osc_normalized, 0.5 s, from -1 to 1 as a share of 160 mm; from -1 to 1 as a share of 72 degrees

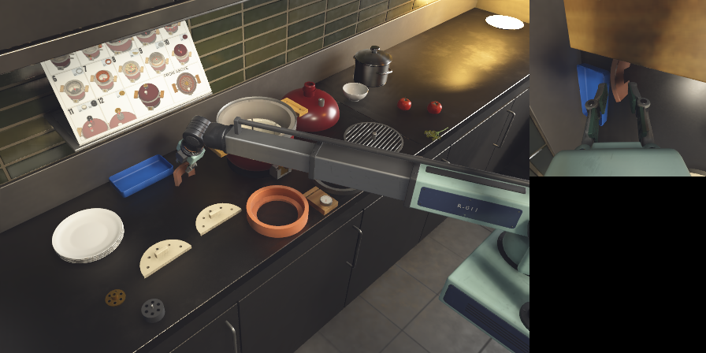R 996 381 85, 52 -4 -85, -85 -15 -51, 34. Base. Camera -44 955 1028, 56 -50 -65, -67 -75 0

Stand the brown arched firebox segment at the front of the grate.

[0.037, -0.001, -0.048, 0.000, 0.000, 0.000, 0.29, 0.000, 0.000, 0.000]
